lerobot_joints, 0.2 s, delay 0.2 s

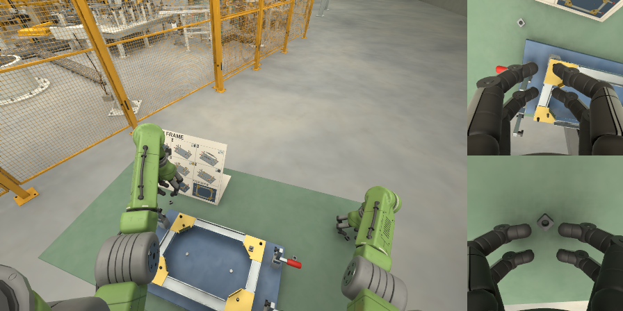R joints 33 7 46 37 35 -109 -69, 486 -458 880, 0 0 -100, 32 95 0, 29, tips 18 -22 130, 18 23 130, -18 22 130, -18 -22 130. L joints 10 -7 87 32 59 -147 136, 522 274 1076, -1 0 -100, -5 -100 0, 17, tips 18 17 146, 18 -17 146, -18 -16 146, -18 17 146. Torso joints 823. Base. Camera 115 4 1673, 71 5 -70, 6 -100 0
{"right_j1.pos": 32.8, "right_j2.pos": 6.6, "right_j3.pos": 46.4, "right_j4.pos": 36.7, "right_j5.pos": 35.3, "right_j6.pos": -109.0, "right_j7.pos": -69.1, "right_grip.pos": 23, "right_thumb_x.pos": 18.3, "right_thumb_y.pos": -22.5, "right_thumb_z.pos": 130.3, "right_index_x.pos": 18.4, "right_index_y.pos": 22.6, "right_index_z.pos": 130.3, "right_middle_x.pos": -18.4, "right_middle_y.pos": 21.8, "right_middle_z.pos": 130.1, "right_ring_x.pos": -18.4, "right_ring_y.pos": -22.2, "right_ring_z.pos": 130.3, "left_j1.pos": 9.9, "left_j2.pos": -7.2, "left_j3.pos": 87.1, "left_j4.pos": 31.9, "left_j5.pos": 58.9, "left_j6.pos": -146.5, "left_j7.pos": 136.3, "left_grip.pos": 14, "left_thumb_x.pos": 18.4, "left_thumb_y.pos": 16.5, "left_thumb_z.pos": 146.3, "left_index_x.pos": 18.4, "left_index_y.pos": -16.7, "left_index_z.pos": 146.4, "left_middle_x.pos": -18.4, "left_middle_y.pos": -16.3, "left_middle_z.pos": 146.2, "left_ring_x.pos": -18.4, "left_ring_y.pos": 17.4, "left_ring_z.pos": 146.0, "t1.pos": 823.0, "forward.pos": 0.0, "left.pos": 0.0, "turn_left.pos": 0.0}

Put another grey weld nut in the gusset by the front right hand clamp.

{"right_j1.pos": 32.6, "right_j2.pos": 8.2, "right_j3.pos": 43.8, "right_j4.pos": 35.7, "right_j5.pos": 33.9, "right_j6.pos": -106.3, "right_j7.pos": -69.7, "right_grip.pos": 23, "right_thumb_x.pos": 18.3, "right_thumb_y.pos": -22.5, "right_thumb_z.pos": 130.2, "right_index_x.pos": 18.4, "right_index_y.pos": 22.9, "right_index_z.pos": 130.6, "right_middle_x.pos": -18.4, "right_middle_y.pos": 22.0, "right_middle_z.pos": 130.3, "right_ring_x.pos": -18.4, "right_ring_y.pos": -22.1, "right_ring_z.pos": 130.3, "left_j1.pos": 9.9, "left_j2.pos": -7.2, "left_j3.pos": 87.0, "left_j4.pos": 31.9, "left_j5.pos": 58.9, "left_j6.pos": -146.5, "left_j7.pos": 136.3, "left_grip.pos": 14, "left_thumb_x.pos": 18.4, "left_thumb_y.pos": 17.0, "left_thumb_z.pos": 146.6, "left_index_x.pos": 18.4, "left_index_y.pos": -17.5, "left_index_z.pos": 146.6, "left_middle_x.pos": -18.4, "left_middle_y.pos": -17.0, "left_middle_z.pos": 145.9, "left_ring_x.pos": -18.4, "left_ring_y.pos": 17.6, "left_ring_z.pos": 145.8, "t1.pos": 823.0, "forward.pos": 0.0, "left.pos": 0.0, "turn_left.pos": 0.0}
